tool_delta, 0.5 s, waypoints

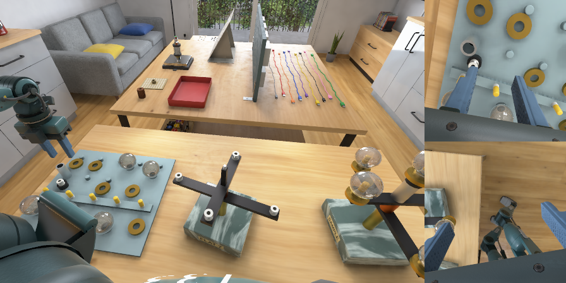R 530 206 -24, 0 100 -1, 18 -1 -98, 110. L -454 443 439, 0 100 -1, 100 0 -2, 44. Base. Head 28 42. Camera 577, 0 67 74, 100 0 0

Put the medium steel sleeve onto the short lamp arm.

R500500500 L513455516500501496500 B500500500
